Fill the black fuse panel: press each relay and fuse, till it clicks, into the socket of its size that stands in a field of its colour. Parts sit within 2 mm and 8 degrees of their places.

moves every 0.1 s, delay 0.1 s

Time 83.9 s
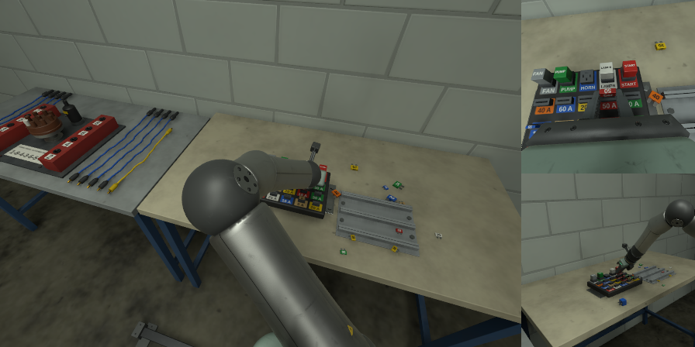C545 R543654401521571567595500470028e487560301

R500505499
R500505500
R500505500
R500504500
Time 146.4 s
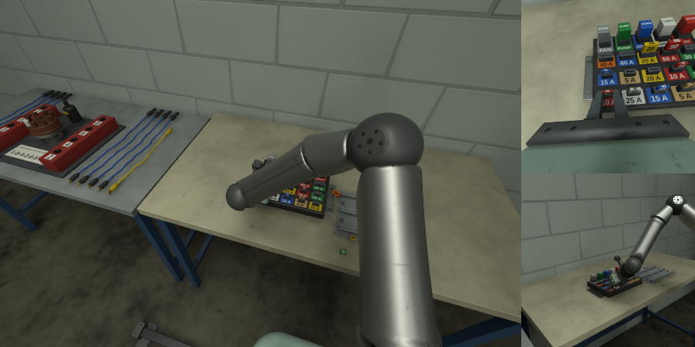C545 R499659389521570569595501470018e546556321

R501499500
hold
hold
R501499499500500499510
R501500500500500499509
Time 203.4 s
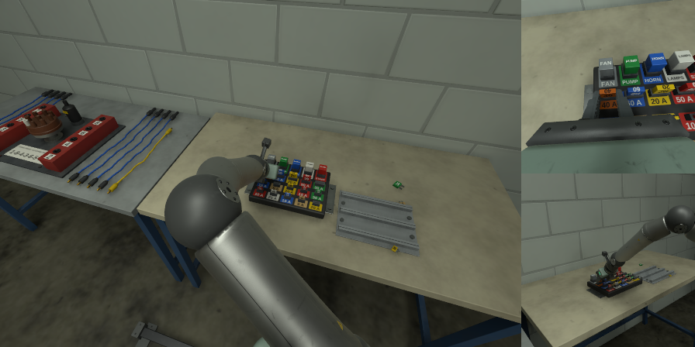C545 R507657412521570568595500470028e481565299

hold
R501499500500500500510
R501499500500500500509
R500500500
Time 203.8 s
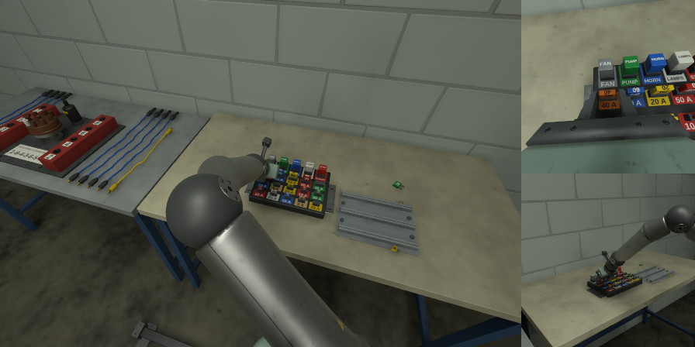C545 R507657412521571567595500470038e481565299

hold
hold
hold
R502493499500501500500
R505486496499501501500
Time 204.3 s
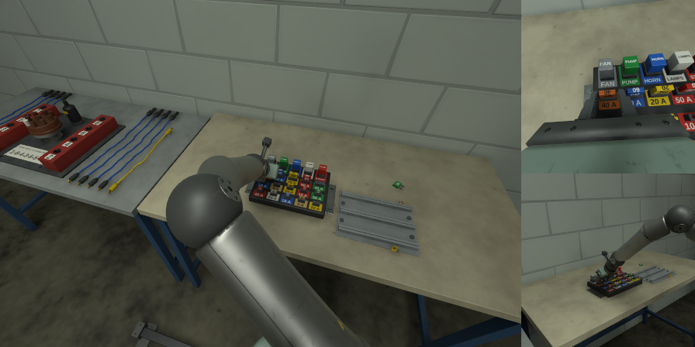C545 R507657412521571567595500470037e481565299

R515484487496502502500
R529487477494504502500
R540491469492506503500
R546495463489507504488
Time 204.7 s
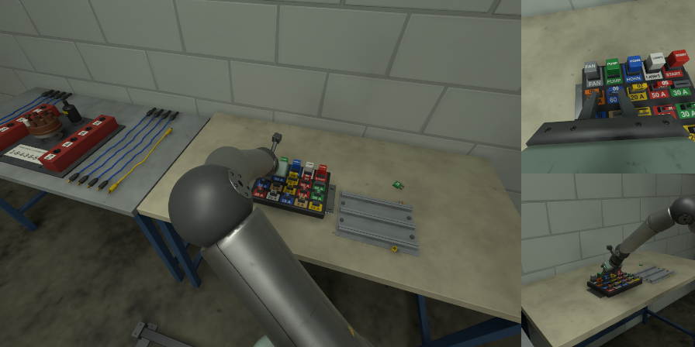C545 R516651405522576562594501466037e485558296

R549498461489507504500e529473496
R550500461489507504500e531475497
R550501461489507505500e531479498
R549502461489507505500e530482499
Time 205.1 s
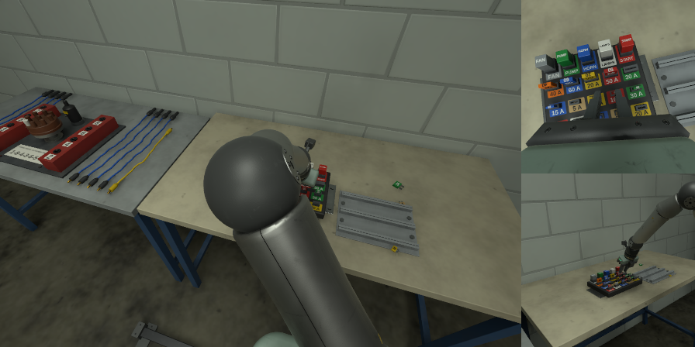C545 R538650388522586546590501456025e497545294

R549503461489508505500e530484501
R549504461489508506500e531487502
R549505462490507506500
R549505462490507506500
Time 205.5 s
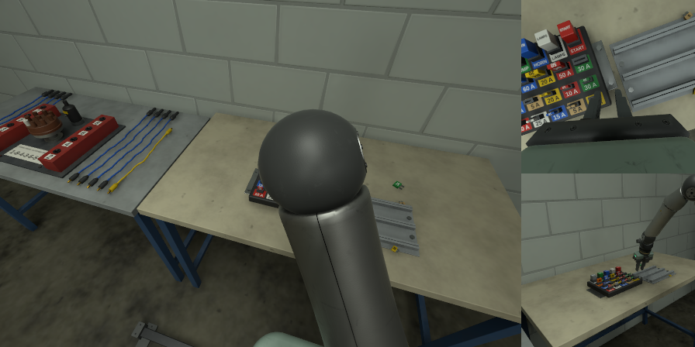C545 R559651370518594529584501446025e511538293

R549506462490507506500
R549507462490507507500
R549509462491507507500
R548510463491507507500
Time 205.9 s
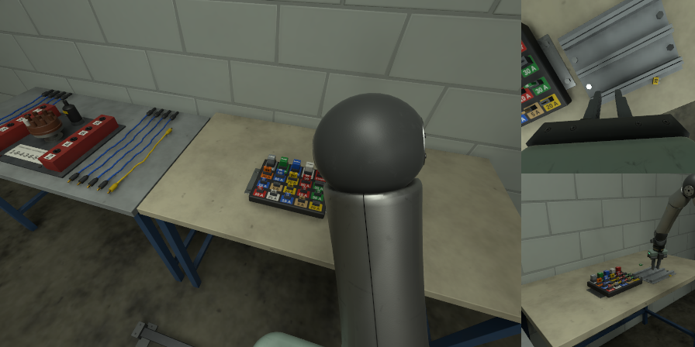C545 R584655351510599512577500436025e528536298

R543512466492507507500
R538514471493506506500
R527516479495504504500
R517516487497502502500
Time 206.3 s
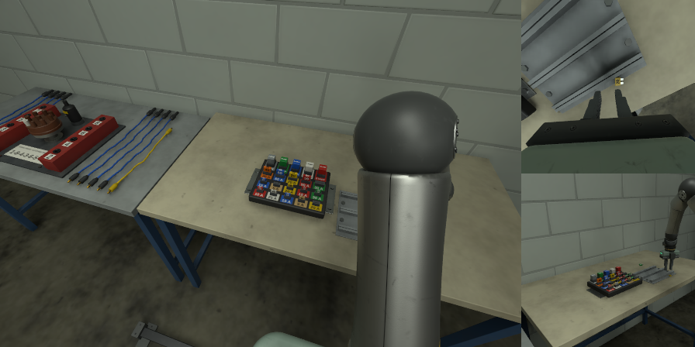C545 R599660339502600502571500430025e538539304

R508510494
hold
hold
hold
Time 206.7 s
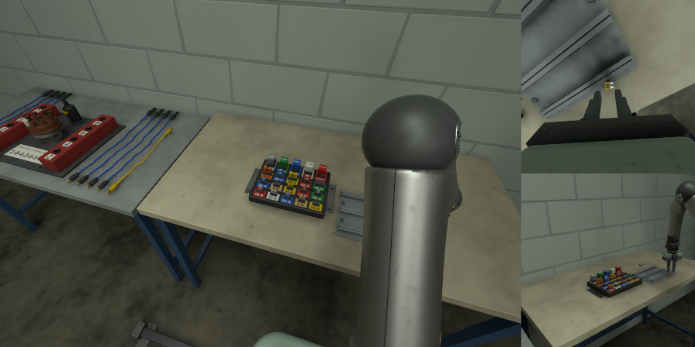C545 R602663336500600501570500429025e543542308

R499507500
R499514500499500501500
R499515500
R500512500
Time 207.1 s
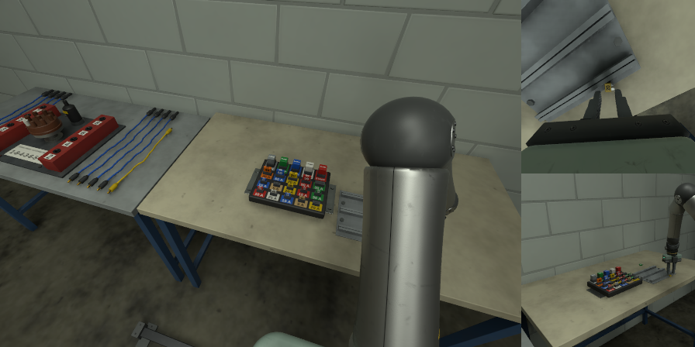C545 R602667336500600500570500429025e544543309

R500507500
R500504500
R500502500
hold
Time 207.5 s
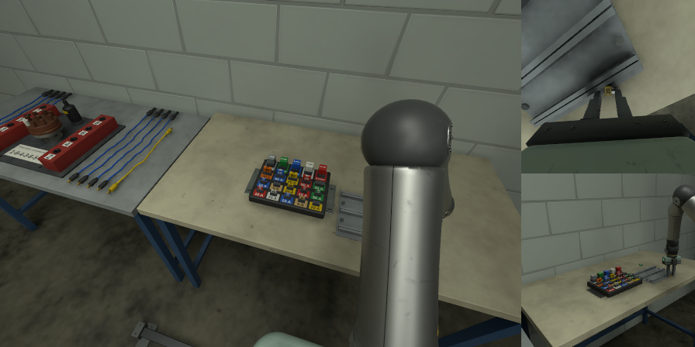C545 R602670336500600500570500429025e545545312

hold
R500500500500500500475
hold
hold
hold
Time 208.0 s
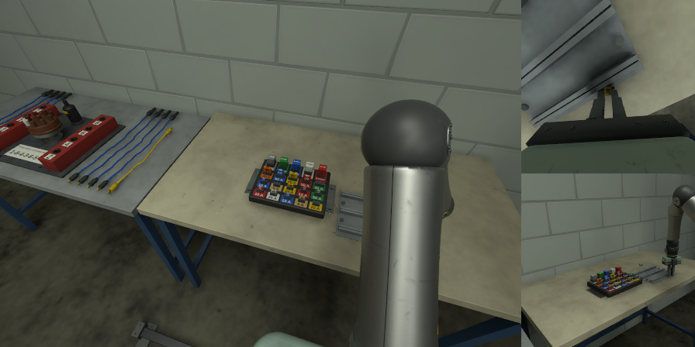C545 R602670336500600500570500429011e545545312

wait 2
R499497496500506500500
R497495490500513500500
R495497485500520500500
R494502482499525501500
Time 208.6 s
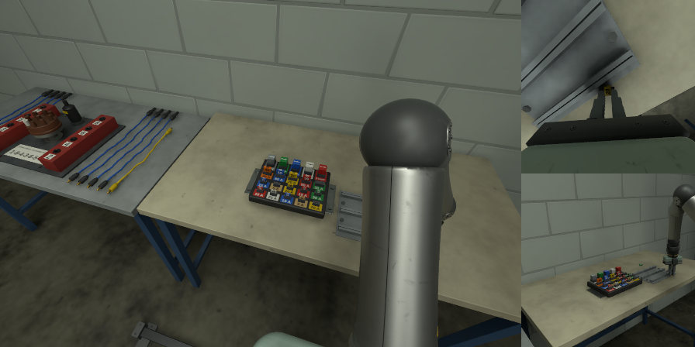C545 R601669334499600500563500423011e544544311

R495506486499520501500
R498508492500511500500
R499506497500505500500
hold
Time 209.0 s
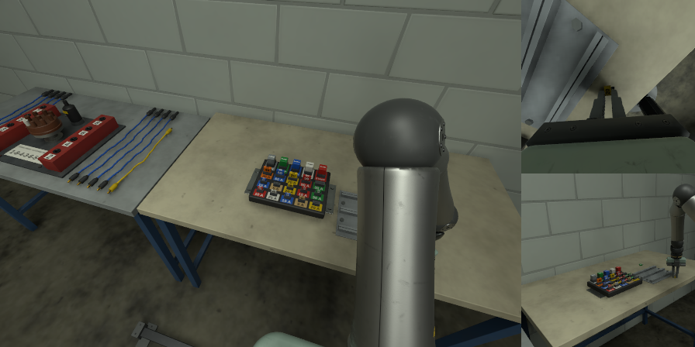C545 R599671329499600500539500408011e542545311

hold
R500502499500499500513
hold
R500501500
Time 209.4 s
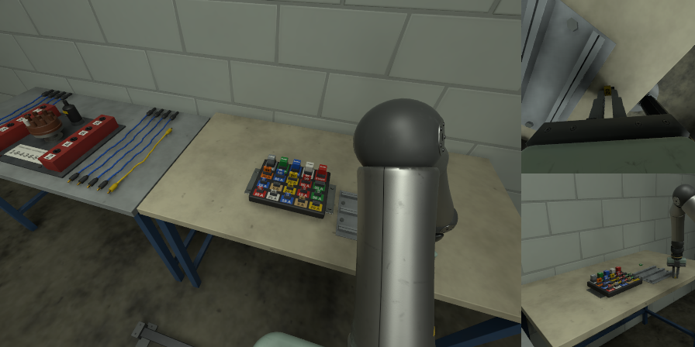C545 R599671328499600500538500407024e542545311

hold
hold
hold
R500492501500499501500
R500484500499496502500
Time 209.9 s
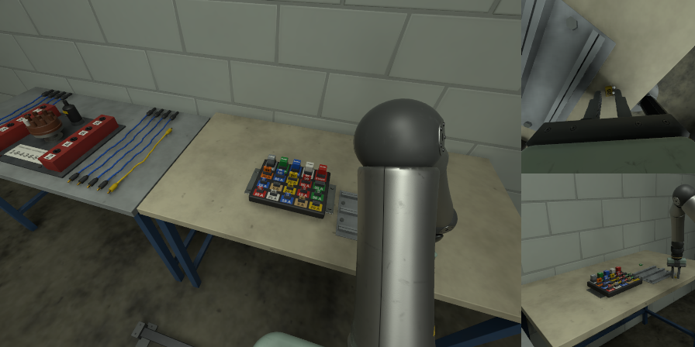C545 R599671328499600500538500408024e542545311

R500481499497486505500
R501483499495475508500
R502488498491466510500
R501493498488460511507
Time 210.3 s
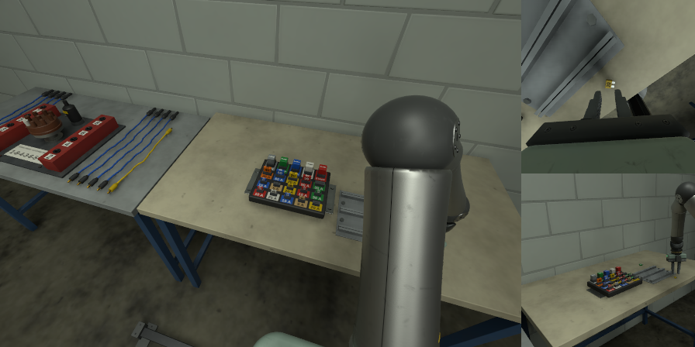C545 R599664328491599492562500422024e543542308

R502497499486458510500e500518520
R503498499485459508500e482529529
R502500500484459505500e465537532
R502501501484460503500e456541529
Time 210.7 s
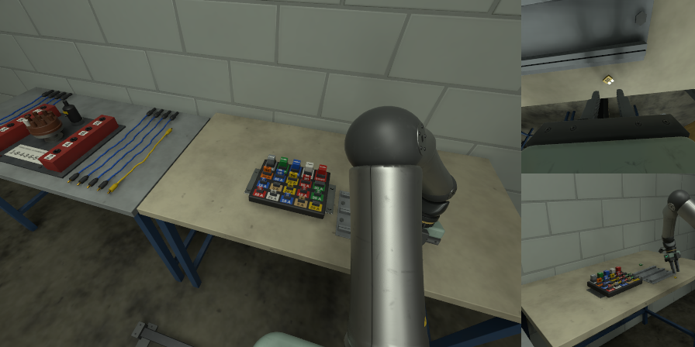C545 R600662327491593464597499474031e542550317

R502501501485463500500e453540522
R501502501487468498500e453537514
R501503501490475498500e461531508
R501504500493483498500e472525505
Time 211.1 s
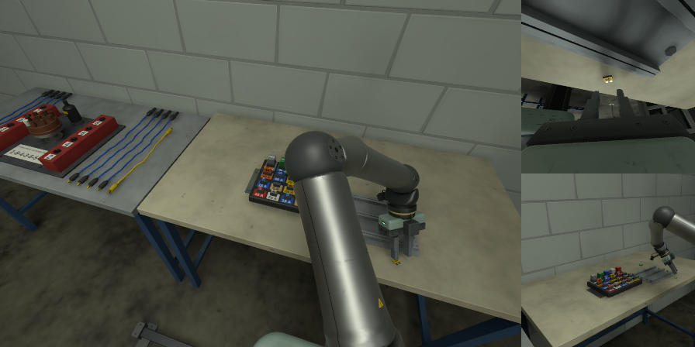C545 R601663328518582445595500531031e519571327

R501502500497491499500e484513502
hold
hold
hold
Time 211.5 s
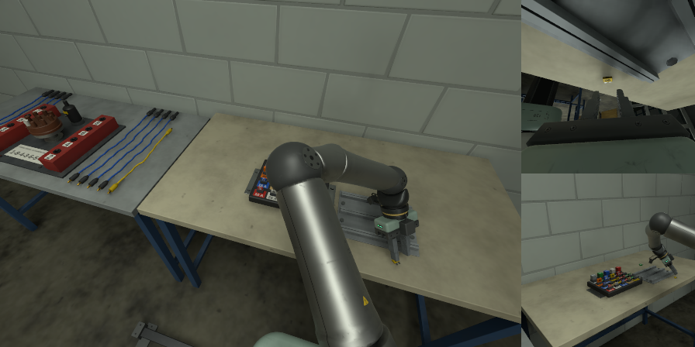C545 R601664328523580445592500538031e514574328

R500509500492500496500e491530510
R501517500486500494500e484557517
R500517501490501496500e487549512
R500511499e494525505
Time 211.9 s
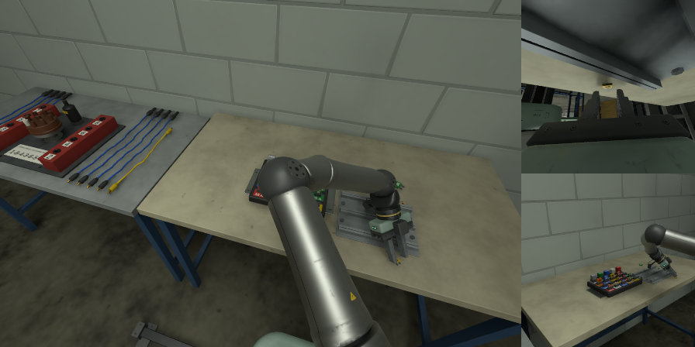C545 R601668328527571435592500538031e511586331

R500507499500500500500e496514502
R500505500e496510501
hold
hold
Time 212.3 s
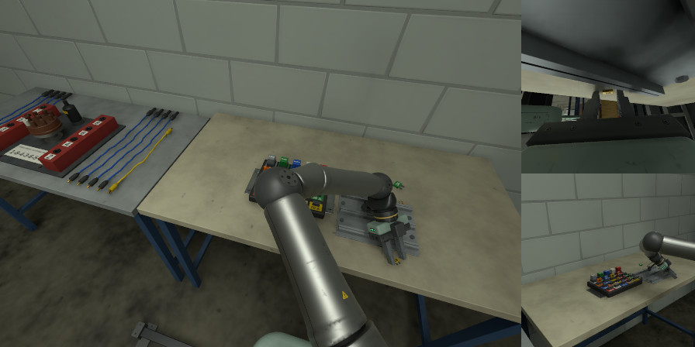C545 R601670328527571434593500538031e509595333

R500502500500500500469
hold
hold
hold
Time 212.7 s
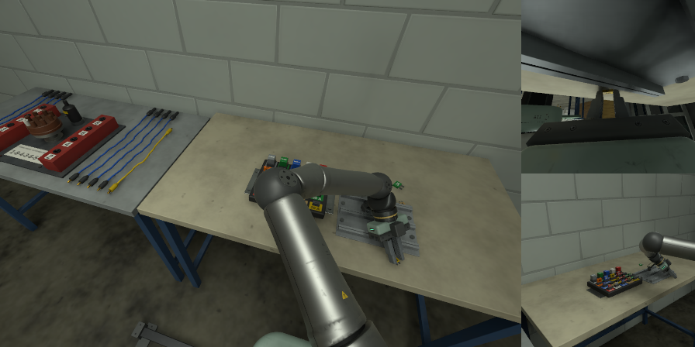C545 R601670328527570434593500538018e509595333

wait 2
R500494499
R499484500501500500500
R495471504505502502500
R488465510510505504500
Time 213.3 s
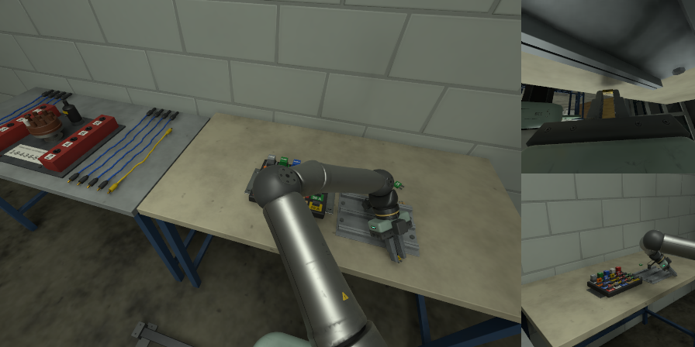C545 R601666328527571435593500538018e508593332

R475466519519509507500
R464472528528513508500e495449474
R459481532532515508500
R458488534534515507500
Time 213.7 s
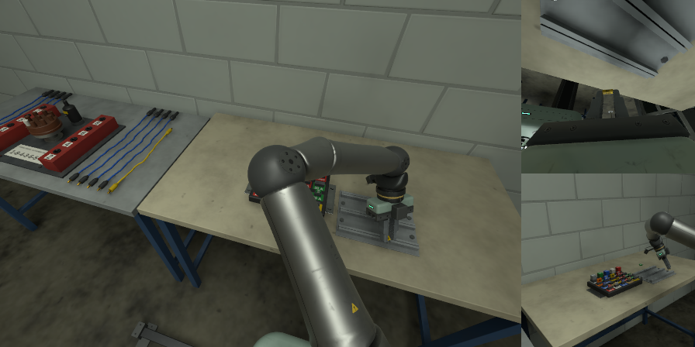C545 R589652338510591460597499522018e506573324

R458493534535515505500
R458496535535515503500e480468459
R457499536535515501500e476477459
R458501536534514499500e475482459
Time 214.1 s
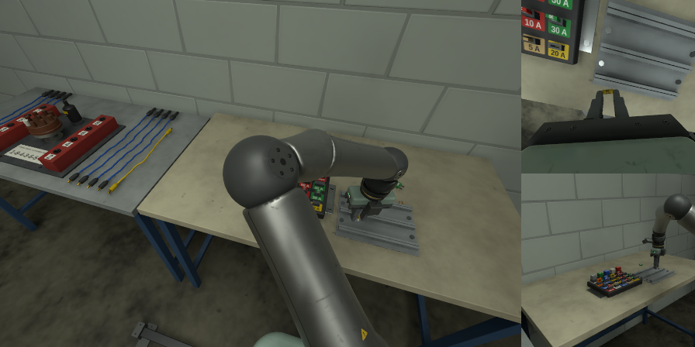C545 R570649354501599511600499499018e500555307

R463502532531513497500e476490464
R468503528527512496500e480495471
R471506525524511496500e477505480
R475510522522510495500e463527489
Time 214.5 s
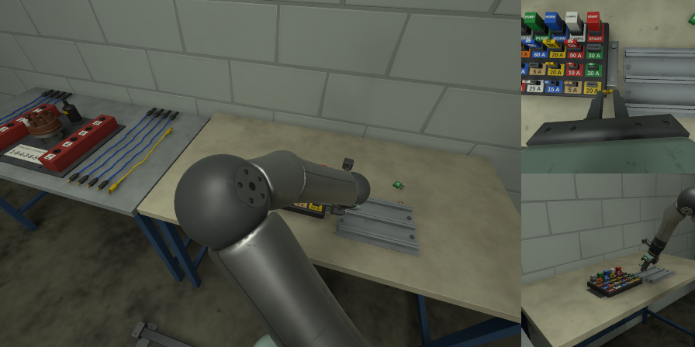C545 R554650367511584552598500479018e489550292

R480513518517507495500e457542495
R489512511510504497500e468538500
R496510504
R499506501501500500500
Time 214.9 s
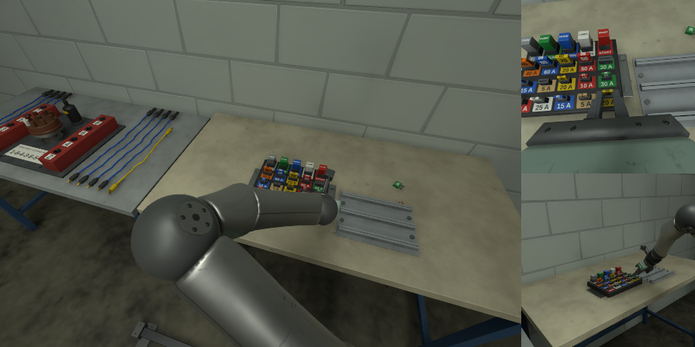C545 R547656373522571567595500470018e474563289

hold
hold
hold
R500500501
R500501501
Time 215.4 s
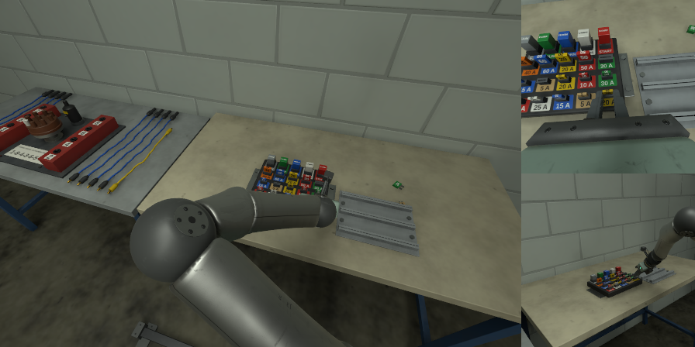C545 R547657373521571567595500470018e473566289

R500503501
R500503501
R500503500
R500503500
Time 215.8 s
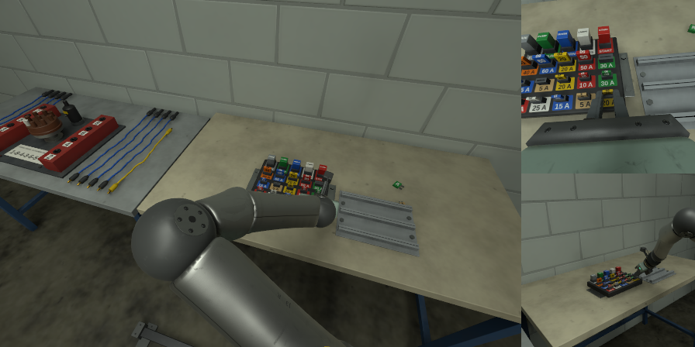C545 R547657374521571567595500470018e473567290

R500509500
R500514500
R500514500
R500512500
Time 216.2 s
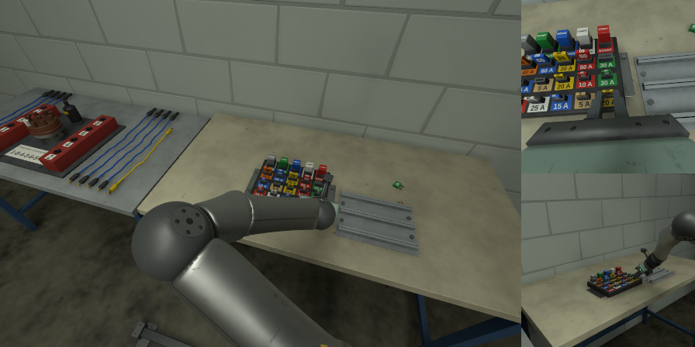C545 R547659374521569569595500470018e471570291

R500503500497500501500
R500497500
R500496500
hold
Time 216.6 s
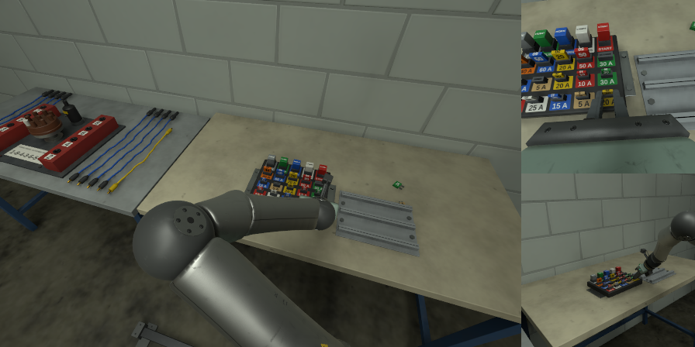C545 R547659374521571567595500470018e472569291

hold
R500497500501500500510
R500499500501500500509
hold
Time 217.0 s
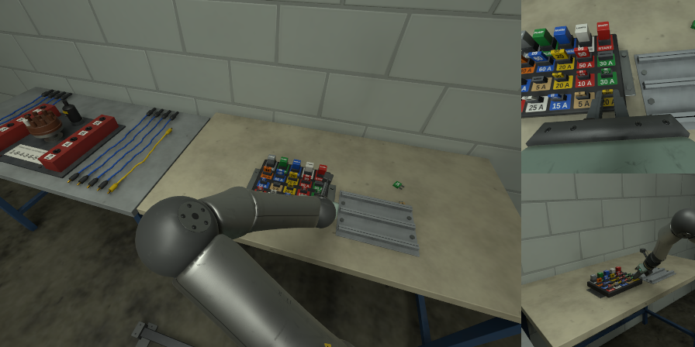C545 R547659374521572566595500470026e473567291

hold
hold
hold
hold
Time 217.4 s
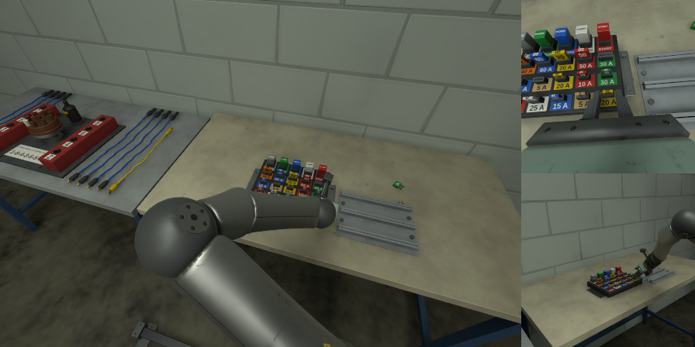C545 R547659374521571567595500470027e473568291

hold
R500492500
R503483500500499500500
R513477504498496500500
R526475510495492501514e536470515
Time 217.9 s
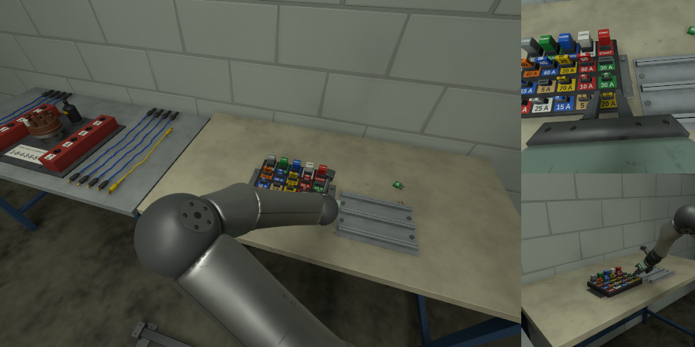C545 R548654374520572567596500471027e475564290

R542481516493486502500e551475533
R554488519491481501500e561487547
R561495522489480501500e563500552
R561499522489480500500e562512551
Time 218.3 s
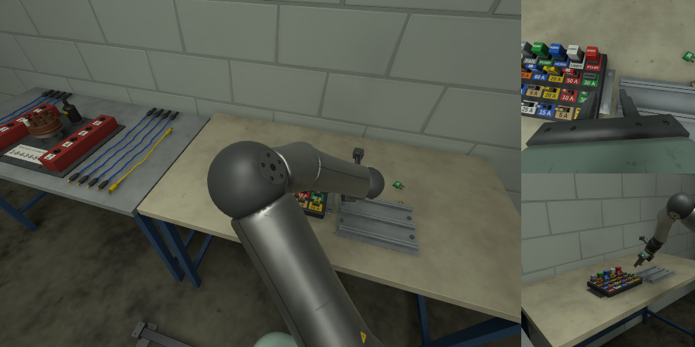C545 R568647382504580560600499494041e495554303

R562503521489480499500e562521548
R562506521489480498500e563528543
R562508521490480498500e564533537
R561509522491480497500e566537531
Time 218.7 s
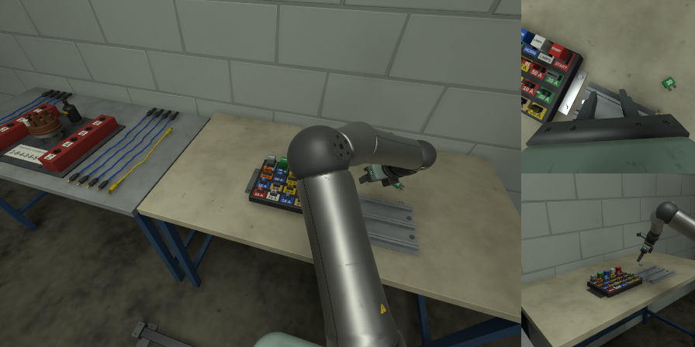C545 R599649392487590542596500529041e530567328

R560512522491480496500e567541525
R558515522491481495500
R553519521493483495500
R544522518495486495500
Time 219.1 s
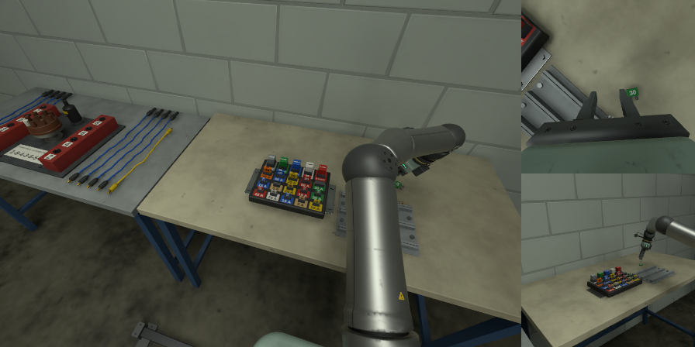C545 R622655400484595526585500553041e553581335

R529522512497491497500
R516520508499495498500
R506511505
hold
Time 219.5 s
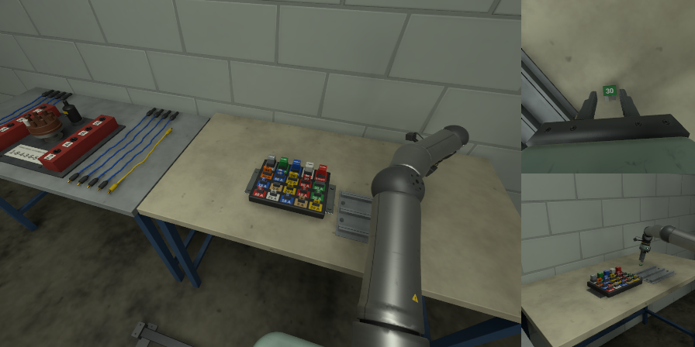C545 R633664404484597519578500563041e573596335

R499500501
hold
hold
hold
R500506501
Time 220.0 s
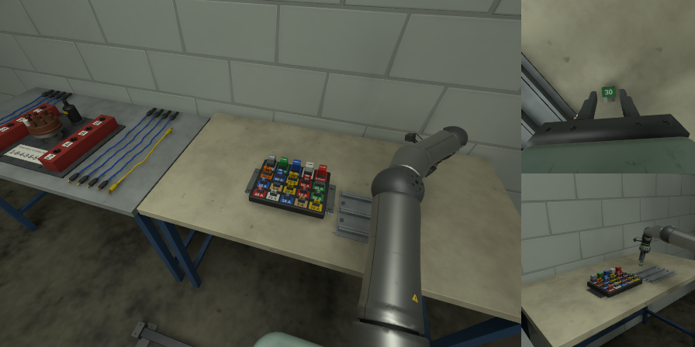C545 R633664404485597520578500563041e573597335

R500513501500501500500
R501517501
R500515500
R500510500
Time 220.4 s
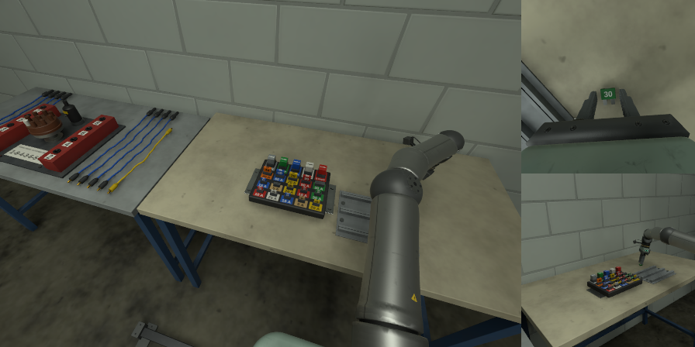C545 R633669405485597520578500562041e574599335

R500505500
hold
hold
R500500500500500500460
